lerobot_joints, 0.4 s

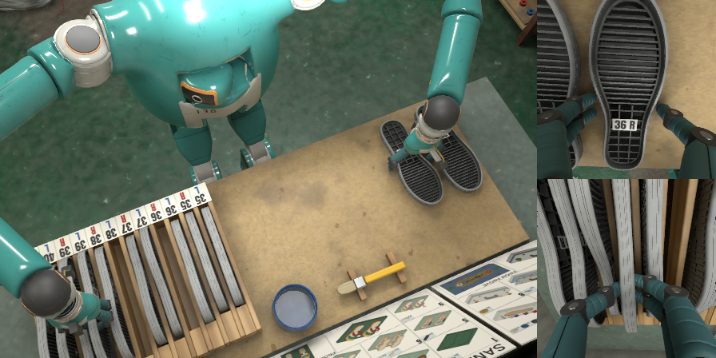R joints 93 87 -85 95 95 -76 -59, 497 -422 124, 8 -7 -99, 4 100 -7, 5, tips 0 -12 144, 12 10 145, -12 10 145. L joints 54 88 -53 111 -93 76 -52, 402 386 32, -1 0 -100, 0 -100 0, 82, tips 0 50 145, 12 -49 147, -12 -49 146. Torso joints 462. Base. Camera 727 -110 1118, -35 13 -93, 38 92 -2
{"right_j1.pos": 93.1, "right_j2.pos": 86.9, "right_j3.pos": -85.0, "right_j4.pos": 95.1, "right_j5.pos": 95.2, "right_j6.pos": -76.0, "right_j7.pos": -59.2, "right_grip.pos": 4, "right_thumb_x.pos": 0.0, "right_thumb_y.pos": -12.3, "right_thumb_z.pos": 143.8, "right_index_x.pos": 11.5, "right_index_y.pos": 10.1, "right_index_z.pos": 145.0, "right_middle_x.pos": -11.5, "right_middle_y.pos": 9.5, "right_middle_z.pos": 145.0, "left_j1.pos": 54.3, "left_j2.pos": 87.6, "left_j3.pos": -53.0, "left_j4.pos": 111.3, "left_j5.pos": -93.4, "left_j6.pos": 76.1, "left_j7.pos": -52.1, "left_grip.pos": 65, "left_thumb_x.pos": 0.0, "left_thumb_y.pos": 50.2, "left_thumb_z.pos": 145.2, "left_index_x.pos": 11.5, "left_index_y.pos": -48.7, "left_index_z.pos": 146.5, "left_middle_x.pos": -11.5, "left_middle_y.pos": -49.2, "left_middle_z.pos": 146.2, "t1.pos": 461.7, "forward.pos": 0.0, "left.pos": 0.0, "turn_left.pos": 0.0}

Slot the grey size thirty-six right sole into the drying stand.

{"right_j1.pos": 93.3, "right_j2.pos": 87.0, "right_j3.pos": -84.9, "right_j4.pos": 95.0, "right_j5.pos": 95.4, "right_j6.pos": -76.4, "right_j7.pos": -59.4, "right_grip.pos": 8, "right_thumb_x.pos": 0.0, "right_thumb_y.pos": -15.9, "right_thumb_z.pos": 144.4, "right_index_x.pos": 11.5, "right_index_y.pos": 13.5, "right_index_z.pos": 145.5, "right_middle_x.pos": -11.5, "right_middle_y.pos": 12.5, "right_middle_z.pos": 145.4, "left_j1.pos": 54.3, "left_j2.pos": 87.5, "left_j3.pos": -53.0, "left_j4.pos": 111.2, "left_j5.pos": -93.5, "left_j6.pos": 76.0, "left_j7.pos": -52.1, "left_grip.pos": 42, "left_thumb_x.pos": 0.0, "left_thumb_y.pos": 42.3, "left_thumb_z.pos": 145.3, "left_index_x.pos": 11.5, "left_index_y.pos": -37.7, "left_index_z.pos": 146.6, "left_middle_x.pos": -11.5, "left_middle_y.pos": -36.7, "left_middle_z.pos": 146.8, "t1.pos": 461.8, "forward.pos": 0.0, "left.pos": 0.0, "turn_left.pos": 0.0}
